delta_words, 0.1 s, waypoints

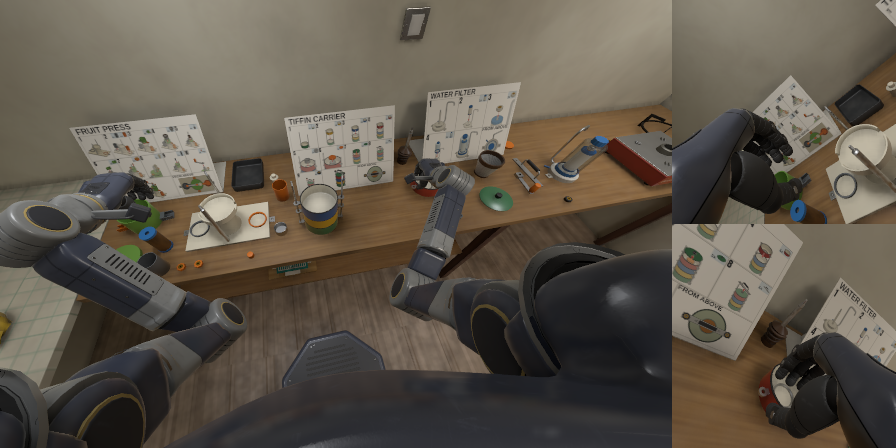R 296 596 562, 1 96 26, 4 -27 96, 29, tips 15 25 124, 21 69 125, 4 69 125, -12 70 122, -27 71 109. L -439 412 317, -17 94 30, 18 33 -93, 27, tips 15 -25 124, 21 -68 125, 4 -68 126, -12 -68 122, -27 -71 109. Base. Camera 743, 0 84 54, 100 0 0

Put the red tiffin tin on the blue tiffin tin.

R right 54 down 26 away 37 tipnear 1 cw 1 open 1t500500500i500500500m500500500r500499500l500499500 L right 0 tipaway 0 open 1t500500500i500499501m500500500 B500500500
